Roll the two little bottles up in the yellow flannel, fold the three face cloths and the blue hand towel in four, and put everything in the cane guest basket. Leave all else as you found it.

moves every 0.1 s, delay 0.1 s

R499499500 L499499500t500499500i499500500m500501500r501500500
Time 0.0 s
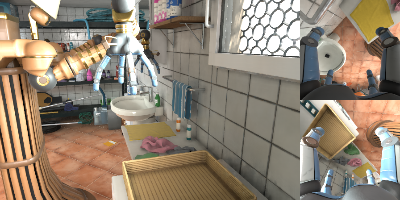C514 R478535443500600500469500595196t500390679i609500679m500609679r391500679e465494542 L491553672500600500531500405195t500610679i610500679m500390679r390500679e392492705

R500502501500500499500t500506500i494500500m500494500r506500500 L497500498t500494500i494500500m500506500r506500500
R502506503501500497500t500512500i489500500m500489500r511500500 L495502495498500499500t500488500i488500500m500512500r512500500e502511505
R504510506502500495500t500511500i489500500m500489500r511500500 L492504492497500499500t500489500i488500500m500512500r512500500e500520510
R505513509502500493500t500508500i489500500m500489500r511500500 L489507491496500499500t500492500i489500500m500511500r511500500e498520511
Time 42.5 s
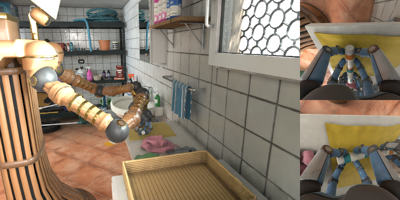C514 R485645591495597522552484584034t500475677i528499677m498528678r473500677e460595477 L477645625505598480552515584035t500527677i527497677m503472677r473502678e390596699

R499501500
L499500499
hold
hold
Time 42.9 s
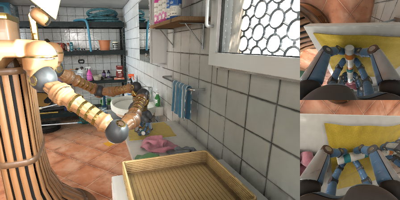C514 R485645591495597522552484584034t500475677i528499677m498528678r473500677e460596477 L477645625505598480552515584035t500527677i527497677m503472677r473502678e390596699

hold
R499500500
R499501500 L499501500
R499501500
R499501500 L499501500
R499502500 L499501500
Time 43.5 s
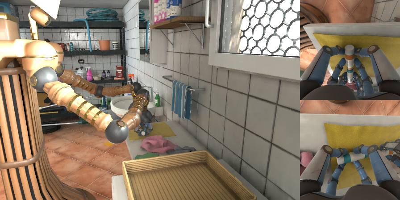C514 R485646591495597522552484584034t500475677i528499677m498528677r473500677e460596477 L477646625505598480552515584035t500527677i527497677m503472677r473502678e389596699

R499503500 L499502500
Rt500509496i485501493m502485493r514500494
hold
hold
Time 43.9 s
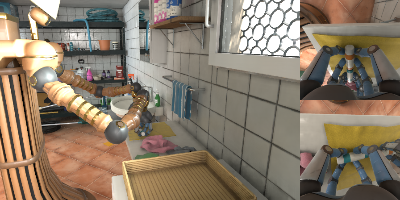C514 R485646591495597522552483584034t500475677i528498677m498528677r473500677e460596477 L477646626505598480552515584035t500527677i527497677m503472677r473502678e389597699

R499499500t500508496i486502494m503487494r512499494 Lt500491496i486503494m497513494r513498494
R499498500t500500498i495503497m503495497r504499497 L499498499t500499498i495503497m497505497r505498497
Rt500490501i507503501m503507501r492499501 Lt500509500i507503500m497493500r492498500
Rt500485502i512503502m503513502r486499502 Lt500513501i513502501m498488501r487497501
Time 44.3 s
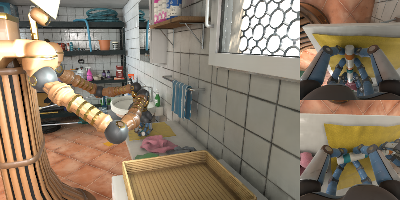C514 R485646592495597522552484584036t500473677i529497677m497528677r473501677e460596477 L477646625505598479552515584037t500528677i528498677m502472677r472503677e389597699

Rt500486502i513503502m503514502r485499502 Lt500513502i514502502m497487502r486497502
Rt500489501m501509501r491499501 Lt500510502i511501502m499491502
Rt500491501i503500500m500503500r494500501 Lt500508502i508501502m500497501r497500501
L500500501
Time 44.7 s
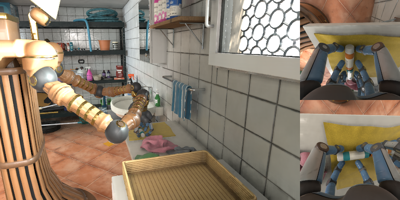C514 R485646592495597522552484584063t500459678i541500679m500542679r460500678e460596478 L477646625505598480552515584061t500540678i540500678m500459679r459500679e389597699

Rt500497501i499500500m500499500r498500501 Lt500506501r501500500
Rt500504499i493500498m500493498r506500498 Lt500504501
Rt500509497i486500495m500486495r513500495
Rt500512496i483500493m500483493r516500494 Lt500499499i498500499m500504498r505500498
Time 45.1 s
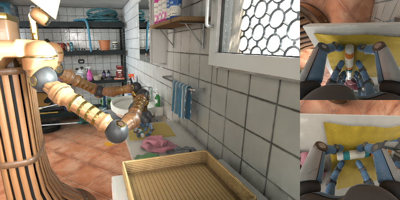C514 R485646591495597522552484584058t500460678i538500678m500538678r463500677e460596478 L477646625505598480552515584064t500543679i541500679m500459679r459500679e390596699

Rt500506498i492500497m500492497r508500497 L499500500t500494498i491500497m500510496r511500496
R499497500t500500501i501500501m500501501r499500501 L499499500t500490497i486500495m500515495r515500495
R499495500t500494503i509500504m500509504r491499504 L499496500t500489497i485500495m500514495r514500495
R499493500 L499493500t500504502i507500503m500492503r491500503
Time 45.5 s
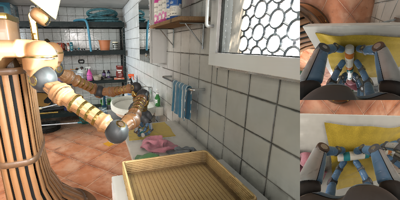C514 R485646591495597522552484584044t500466676i530500675m500529675r471501675e460596478 L477646625505598480552515584050t500537677i534500676m500468676r469500676e390596699

R499491500t500497502i505500503m500506503r495499503 L499490500i512500504m499486504r486499504
R499490499t500497501i505500501m500505501r495500501 L499490500t500508503i513500504m499486504r485499504
Rr496500501 L499494500t500502501i505500502m500495502r494500502
Lr499500500
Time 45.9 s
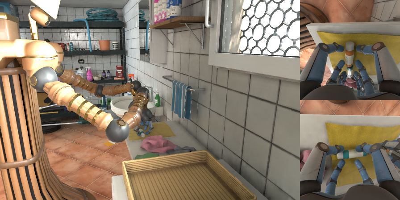C514 R485643591495597522552484584057t500461679i538500679m500538679r462500679e461595478 L477643626505598480552515584062t500541679i540500678m500459678r460500679e390595699

Li499500500m500501500
R499499500 Lr502500500
Lr501500500
hold
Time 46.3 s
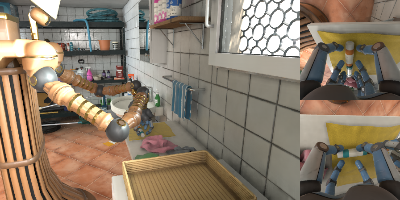C514 R485642591495597522552484584062t500459679i541500679m500540679r460500679e461594478 L477642626505598480552515584063t500541679i541500679m500459679r459500679e390595699

hold
hold
R499494499t500503500i498500500m500499500r503500500 L499494500t500497500i497500500m500503500r502500500
R499489498t500506500i492500500m500493500r505500500 L498489501t500494500i494500500m500508500r505500500
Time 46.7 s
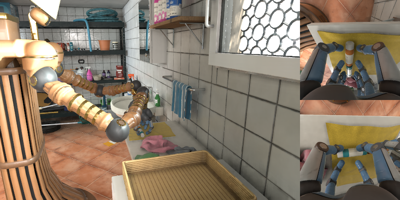C514 R485642591495597522552484584062t500459679i541500679m500540679r460500679e461594478 L477642626505598480552515584063t500541679i541500679m500459679r459500679e390595699

R497486498i495500500m500490500r505500500 L496486501m500505500r505500500
R495486497499500500500t500506500i495500500m500496500r506500500 L494486500501500500500t500494500i494500500m500506500r505500500
R490491496495500499500t500505500i495500500m500496500r505500500 L490491500504500501500t500495500i494500500m500505500r505500500
R485498494491500498500t500503499i496500499m500497499r504500499 L485497498508500502500t500499500i499500500m500501500r502500500
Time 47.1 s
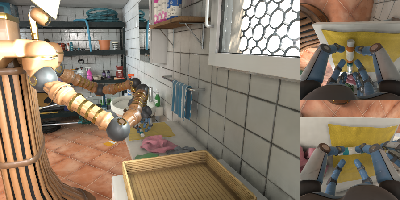C514 R484636590495598520552485584047t500467679i534500679m500533679r466500679e463592478 L475636626505598481552514584048t500534679i534500679m500466679r465500679e391592700

R479502494488500497500t500506497i490500496m500490496r509500496e511487512 L478502497511500503500t500496499i494500498m500506498r506500498e511481504
R477504493488500497500t500501499i498500499m500499499r502500499e514480512 L475504496512500503500t500499500i499500500m500502500r503500500e513473507
R481505494490500497500t500504499i495500498m500496498r506500498e512480510 L480505496509500502500i499500500e511478505
R487507495494500498500t500507497i491500496m500492496r510500496e508486506 L487507496505500502500e509484502
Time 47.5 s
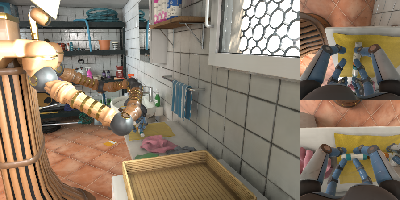C514 R475638587500600504552496586037t500471677i528500677m500528677r472500677e467585482 L466638625502600497552502585041t500531679i530500679m500470679r469500678e395584703

R491509497497500500500t500510496i487500494m500487494r514500494e503495503 L491509497e506486502
R494511498t500495502i506500503m500505503r494500503 L493511498e501494502
R495512499t500491504 L495512499
R496511499 L496511499500500500500
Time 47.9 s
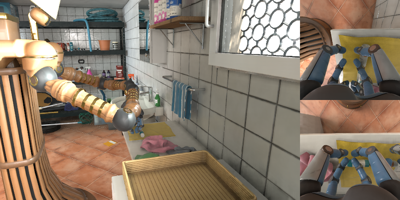C514 R472642586501600500552500586023t500478675i520500673m500520673r481500674e468584482 L462642625500600500552500586042t500531679i531500679m500469679r469500679e396580704

R498508500 L498508500
R499505500m500502501 L499505500
R499503500
hold
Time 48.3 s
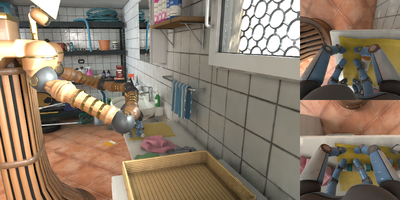C514 R471646586500600500552500586042t500469679i530500678m500530678r470500679e467586482 L462646625500600500552500586042t500531679i531500679m500469679r469500679e395583704

hold
hold
L499500499
R499501499 L499502499
R499502499 L499502500
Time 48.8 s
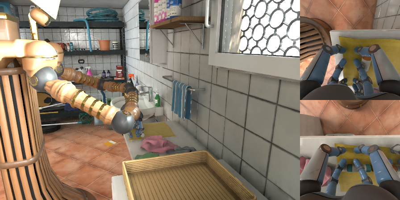C514 R471647586500600500552500586042t500469679i530500678m500531679r470500679e467586482 L462646624500600500552500586042t500531679i531500679m500469679r469500679e394583704

R499502500 L499502500
R499502500 L499502500
L499502500
R499501500
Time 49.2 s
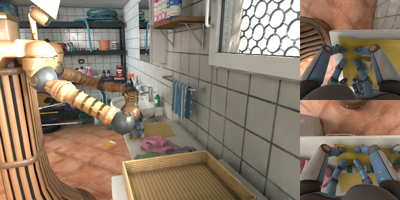C514 R471647586501600500552500586042t500469679i530500678m500531679r470500679e466587482 L462647625500600500552500586042t500531679i530500679m500469679r469500679e394583704

hold
R499502500i501500501
L499502499
Rr499500500
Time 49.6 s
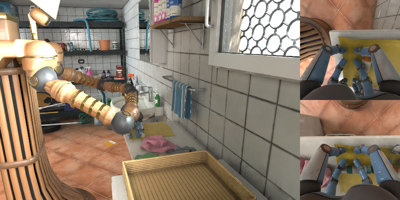C514 R471647586501600500552500586042t500469679i530500678m500530679r470500679e466587482 L462647624500600500552500586042t500531679i530500679m500469679r470500679e394583704

Ri501501501 Lr499501500
Rt500500501m501501501
Ri502501501r499500501 Lm499499499
hold
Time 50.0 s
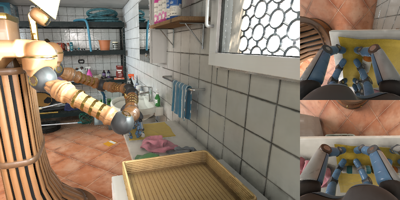C514 R471647586500600500552500586042t500470679i530500679m500531679r469500678e466587482 L462647624500600500552500586042t500531679i530500679m500470679r469500679e394583704

Rt500505500i496500500m500495500r504500500 Lt500495500i496500500m500505500r504500500
Rt500506500r505500500 Lm500503501
R500501499t500506500i495500500m500494500r505500500 Lt500495500i496500501m500504501
R500501499t500505500i495500500m500494500r505500500 L499502500t500495500i496500500m500505500r505500500
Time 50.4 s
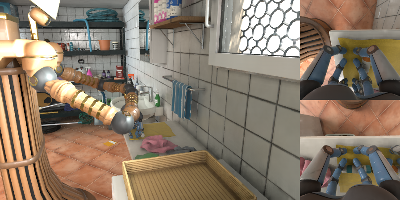C514 R471647586500600500552500586032t500475679i527500679m500527679r473500679e466587482 L462647624500600500552500586034t500526679i527500679m500472679r472500679e394583704

Rt500505500i495500500m500494499r505500500 Lt500495500i495500500m500506500
R499502499t500505500i494500500m500493499r505500500 Lt500495500i495500500m501506500r505500500
Rt500505500i494499500m499493499r505500500 Lt500495500i495500500m501507499r506501500
Rt500505500i493499499m499493499r505500500 Lt500494500i495500500m501507499r506501500
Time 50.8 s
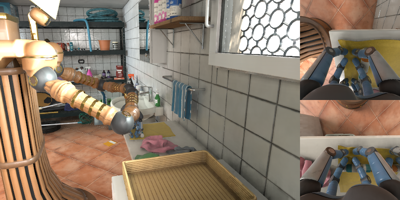C514 R471647586500600500552499586021t500482679i523501680m501522680r479500679e466587482 L462647624500600500552500586024t500520679i521500679m499476680r475499680e394583704

R500501499t500505500i498499499m499493499r506500500 L499502501t500494500i495500500m501508499r507501499
Rt500505500m499492499r506500500 Lt500494500i495500500m502505499r502501499
Rt500505500m499493499r506500500 Lt500494499i495500500m502502498
Rt500506500m499493499r507500499 Lt500494499i495500500
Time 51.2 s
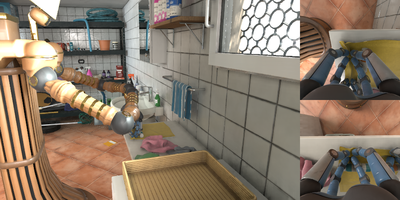C514 R471647586500600500552499586011t500487679i521501679m501517680r483500680e466587482 L462647624500600500552500586014t500514680i516500679m498481680r479499679e394583704

Rt500507499m499492499r505500499 Lt500493499i495500500
Rt500503499i500499500m499492499r502499499 Li499501500m501500500
Rt500505498i499499500m499495498r506499498 Lt500491495i488501494m501511495r512501495
R499502499t500512493i488499494m499485490r517498491 Lt500484490i477502486m500522489r523501488
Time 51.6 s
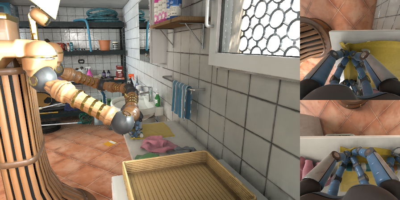C514 R471647586501600500552500586005t500489681i521500679m501513681r484501681e466587482 L462647625500600500552500586008t500510680i514497680m500482678r480499679e394583704

R499501499t500520488i477500487m499475483r527499483 Lt500478485i469503478m500529482r530501481
Rt500525484i473500482m498469478r534498476 Lt500480486i470503479m500524484r526502483
Rt500524485i479500486m498470479
Rt500523485r532497478
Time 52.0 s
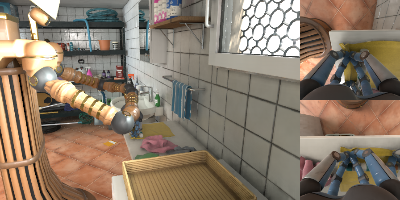C514 R471647586501600500552500586000t500491680i510499674m502511679r487503679e466587482 L462647625500600500552500586001t500509679i512497678m500488676r484499677e394583704

R499501499i483501489
R499502499i484500489
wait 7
L499502499
hold
hold
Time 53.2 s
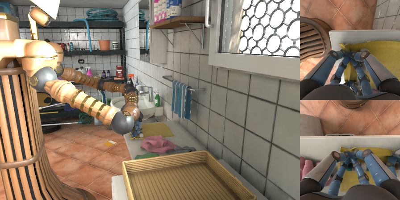C514 R471647586501600500552500586001t500491680i508499673m502511679r489504678e466587482 L462647625500600500552500586001t500509679i512497678m500488676r484499677e394583704

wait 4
R499500499 L499500499
R499498499 L499498499
R500496500 L499495499
R500493500 L499493500i471503480
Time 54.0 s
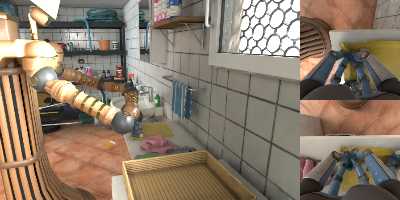C514 R471646586500600500552500586001t500491680i509499673m503511679r490504678e467587482 L462646624500600500552500586001t500509679i512497678m500488676r484499677e395583704

R500491500 L499491500
R500491500 L500490500
R501491500 L502490500
R502490500 L503490500
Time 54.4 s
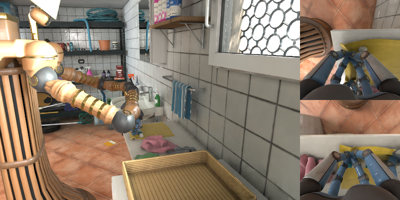C514 R472642586500600500552500586001t500491680i509499673m503511679r490504678e467585482 L462642625500600500552500586001t500509679i512497678m500488676r484499677e395581704

R502491500 L502492500
R502493501 L502493501
R502495501 L502495501
R502497500 L501496500
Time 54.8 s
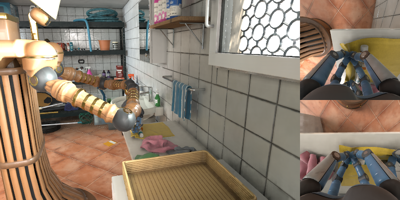C514 R473639586500600500552500586001t500491680i509499673m503511679r490504678e468583483 L464639625500600500552500586001t500509679i512497678m500488676r484499677e397579704

L500498500
hold
hold
hold
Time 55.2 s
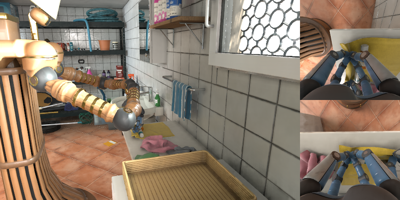C514 R474639586500600500552500586001t500491680i509499673m503511679r490504678e468583483 L464639625500600500552500586001t500509679i512497678m500488676r484499677e397579704

R500498500e503493500 L500498500
R501496500e506486500 L501497500
R503494500e507483500 L503495500
R504493501e506485501 L504493501
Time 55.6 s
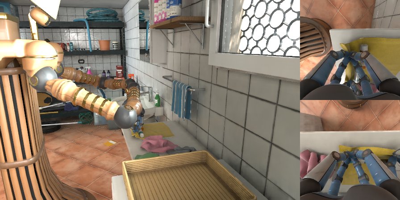C514 R475638586501600500552500586001t500491680i509499673m503511679r490504678e470578483 L465638625500600500552500586001t500509679i512497678m500488676r484499677e397579704

R505493501e505488502 L505492501
R505493501e503493503 L505493501
R506493502 L506493501
R506493502 L507494502
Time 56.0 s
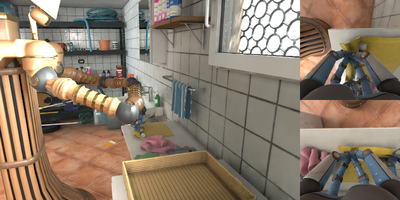C514 R477636587500600500552500586001t500491680i509499673m503511679r490504678e472575483 L467636626500600500552500586001t500509679i512497678m500488676r484499677e398577703

R507495502 L507495502
R507496502 L507496501
R507496501 L507496501
R508496501 L507496502
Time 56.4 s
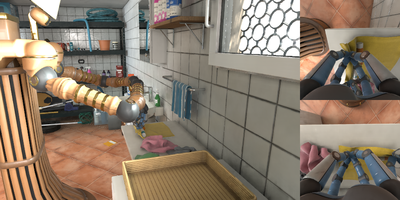C514 R481633588500600500552500586001t500491680i509499673m503511679r490504678e473573485 L471634627500600500552500586001t500509679i512497678m500488676r484499677e401575702

R508497502 L508497502
R508497502 L509497502
R508497502 L509497502
R509498502 L508498502
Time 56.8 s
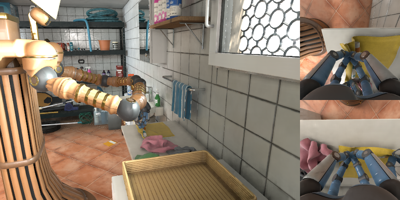C514 R485632589500600500552500586001t500491680i509499673m503511679r491504678e473572486 L475632628500600500552500586001t500509679i512497678m500488676r484499677e403574701

R508498502 L508498502
R508498502 L508498502
R508499502 L508499502
R508500502 L508500502
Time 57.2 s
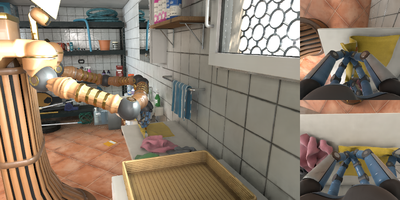C514 R489632590500600500552500586001t500491680i509499673m503511679r491504678e474571487 L479632629500600500552500586001t500509679i512497678m500488676r484499677e404573700

R508501502 L508501502
R508501502e502497504 L508501502e506496496
R508502502e502497504 L508501502
R508502501 L508502502
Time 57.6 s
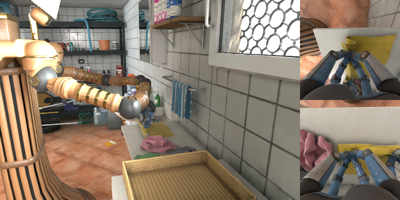C514 R493633591500600500552500586001t500491680i509499673m503511679r491504678e474571488 L483633630500600500552500586001t500509679i512497678m500488676r484499677e406572699

R508502501 L508503502
R508502502 L508502502
R508502502 L508502501
R507502502 L507503501
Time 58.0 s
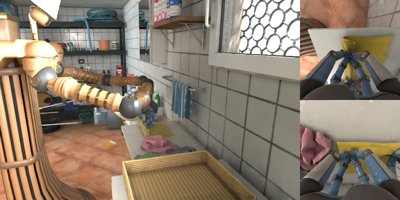C514 R497634592500600500552500586001t500491680i509499673m503511679r491504678e475570490 L488634631500600500552500586001t500509679i512497678m500488676r484499677e408572697

R507503502 L507503502
R507504502 L507503502
R507504501 L507504502
R506505501 L506505501
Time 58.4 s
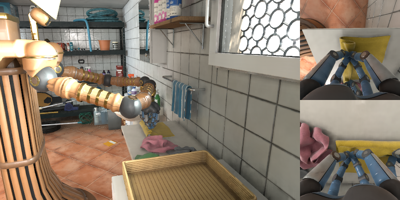C514 R501636593500600500552500586001t500491680i509499673m503511679r491504678e475571492 L491636632500600500552500586001t500509679i512497678m500488676r484499677e409572696

R505504501 L505505501
R505504501 L504504501
R503502501 L503502500
R501501500 L501501500
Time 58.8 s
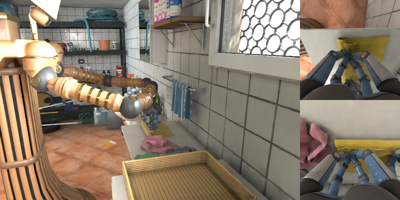C514 R503638593500600500552500586001t500491680i509499673m503511679r491504678e475571493 L493639632500600500552500586001t500509679i512497678m500488676r484499677e410573695

R500500500 L500500500
hold
hold
hold
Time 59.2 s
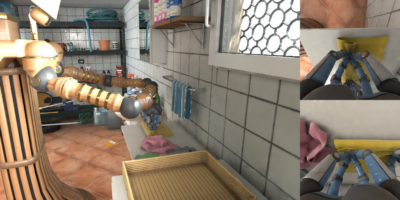C514 R503639593500600500552500586001t500491680i509499673m503511679r491503678e475572493 L494639632500600500552500586001t500509679i512497678m500488676r484499677e410573695

R500498500500500501500 L500498500500500501500
R500497500500500502500 L500497500500500502500
R501496500499500503500 L501495500499500504500
R501494500499500505500 L502494500499500505500
